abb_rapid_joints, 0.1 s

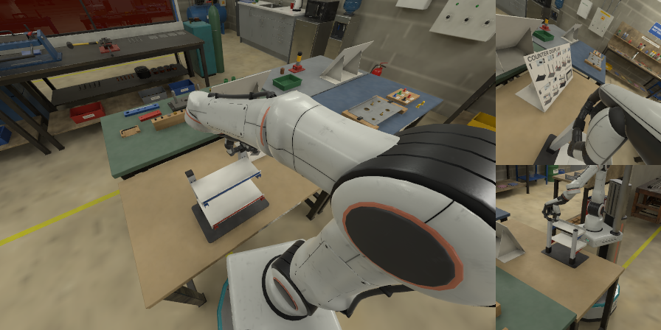R joints -26 -7 119 -64 82 88, 510 67 265, 12 5 -99, 37 -93 0, 7, tips 25 47 154, 25 88 156, 9 64 90, -14 60 80, -31 60 72. Torso joints 493. Base. Head -11 49. Camera 17 141 756, 64 -13 -76, -20 -98 0
MoveAbsJ [-26.0,-7.4,119.4,-64.1,82.2,88.3], vmax, fine, tool0;
g_MoveTo 7.4;
Set_thumb [24.7,46.9,153.9];
Set_index [25.0,87.6,155.5];
Set_middle [9.1,63.7,89.7];
Set_ring [-14.0,60.2,79.5];
Set_little [-31.3,59.5,71.9];
Set_torso [492.8];
Set_base [0.0,0.0,0.0];
Set_head [-11.4,49.3];

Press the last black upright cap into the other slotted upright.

MoveAbsJ [-26.1,-7.5,119.3,-64.2,82.4,88.1], vmax, fine, tool0;
g_MoveTo 0.0;
Set_thumb [25.7,55.8,150.6];
Set_index [27.0,79.0,152.1];
Set_middle [9.1,63.8,89.7];
Set_ring [-14.2,60.5,79.3];
Set_little [-30.7,59.5,71.8];
Set_base [-0.2,0.1,0.0];
